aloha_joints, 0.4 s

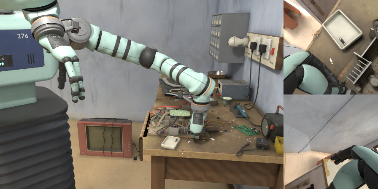R joints 122 36 -93 101 -129 87 -111, 505 32 287, 0 0 -100, 100 0 0, 81, tips 13 -10 103, 18 89 104, 3 90 105. L joints 37 67 -35 70 103 -91 -23, 459 507 11, -33 45 -83, -49 67 56, 0, tips 18 -23 106, 16 -34 98, 4 -34 54. Torso joints 226. Camera 972 -134 422, -76 58 -30, 61 79 -1
[0.647, 1.164, -0.607, 1.228, 1.794, -1.581, -0.396, 0.00, 0.018, -0.023, 0.106, 0.016, -0.034, 0.098, 0.004, -0.034, 0.054, 2.125, 0.636, -1.624, 1.762, -2.255, 1.515, -1.930, 1.00, 0.013, -0.010, 0.103, 0.018, 0.089, 0.104, 0.003, 0.090, 0.105, 0.226]

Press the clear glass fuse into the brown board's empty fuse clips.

[0.644, 1.161, -0.607, 1.226, 1.791, -1.577, -0.399, 0.00, 0.017, -0.029, 0.105, 0.017, -0.031, 0.096, 0.004, -0.034, 0.054, 2.125, 0.636, -1.624, 1.762, -2.255, 1.515, -1.930, 1.00, 0.013, -0.010, 0.103, 0.018, 0.089, 0.104, 0.003, 0.090, 0.105, 0.226]
